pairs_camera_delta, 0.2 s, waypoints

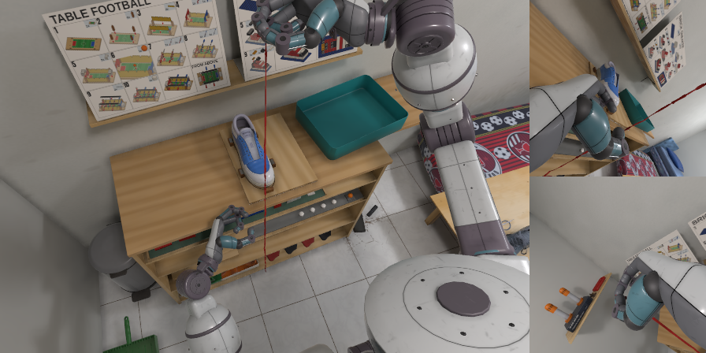R -7 -213 509, -84 53 -14, -53 -71 46, 0, tips 24 50 133, 29 64 135, 9 56 78. L -43 143 1049, 93 -29 23, 37 78 -51, 21, tips 24 -29 133, 25 -87 135, 9 -54 93. Base. Camera 1826, 0 -54 -84

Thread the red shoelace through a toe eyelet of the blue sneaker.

R: position x=+0 y=+0 z=+0 grip=+1 thumb thumb_x=+2 thumb_y=+9 thumb_z=-5 index index_x=+1 index_y=-9 index_z=-5 middle middle_x=+0 middle_y=+0 middle_z=+0 | L: position x=+24 y=-7 z=+6 grip=+1 thumb thumb_x=+0 thumb_y=+0 thumb_z=+0 index index_x=+0 index_y=+0 index_z=+0 middle middle_x=+0 middle_y=+0 middle_z=+0 | base forward=+0 left=+0 turn_left=+0.0
